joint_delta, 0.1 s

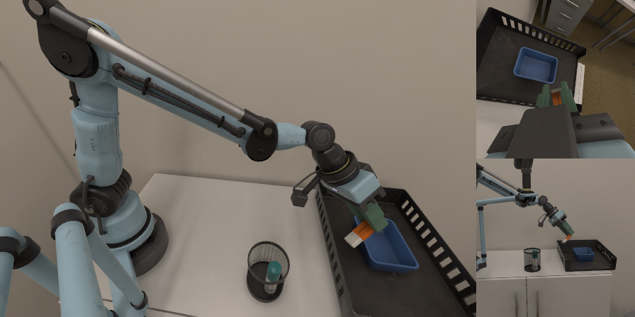R joints 34 18 121 -19 53 -10, 403 -338 960, 36 -56 -75, -38 -82 43, 22. Camera 52 -370 1282, 48 65 -59, 80 -60 0

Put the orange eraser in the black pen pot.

R488457524430486641494
